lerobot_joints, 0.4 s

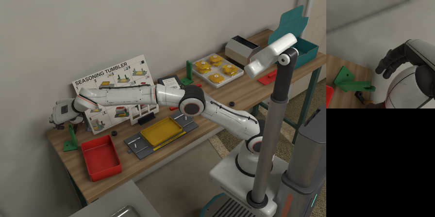R joints -43 47 45 -41 54 -21, 748 512 185, 41 -32 -85, 63 77 2, 71, tips 21 21 177, 33 113 178, 9 113 178, -14 57 94, -31 56 85. Torso joints 445. Base. Camera -387 925 1218, 57 -50 -66, -70 -71 -7
{"j1.pos": -43.0, "j2.pos": 47.2, "j3.pos": 45.1, "j4.pos": -41.3, "j5.pos": 53.8, "j6.pos": -20.9, "grip.pos": 52, "thumb_x.pos": 21.2, "thumb_y.pos": 20.5, "thumb_z.pos": 176.8, "index_x.pos": 33.4, "index_y.pos": 112.7, "index_z.pos": 178.2, "middle_x.pos": 8.7, "middle_y.pos": 112.6, "middle_z.pos": 177.7, "ring_x.pos": -14.3, "ring_y.pos": 57.2, "ring_z.pos": 93.9, "little_x.pos": -30.7, "little_y.pos": 55.7, "little_z.pos": 84.7, "t1.pos": 444.5, "forward.pos": 0.0, "left.pos": 0.0, "turn_left.pos": 0.0}

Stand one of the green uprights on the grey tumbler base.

{"j1.pos": -43.0, "j2.pos": 51.3, "j3.pos": 39.5, "j4.pos": -39.4, "j5.pos": 52.9, "j6.pos": -23.2, "grip.pos": 53, "thumb_x.pos": 21.1, "thumb_y.pos": 20.0, "thumb_z.pos": 176.8, "index_x.pos": 33.4, "index_y.pos": 112.9, "index_z.pos": 178.2, "middle_x.pos": 8.7, "middle_y.pos": 112.6, "middle_z.pos": 177.9, "ring_x.pos": -14.4, "ring_y.pos": 57.4, "ring_z.pos": 94.1, "little_x.pos": -30.2, "little_y.pos": 55.7, "little_z.pos": 85.3, "t1.pos": 444.6, "forward.pos": 0.1, "left.pos": -0.2, "turn_left.pos": 0.0}
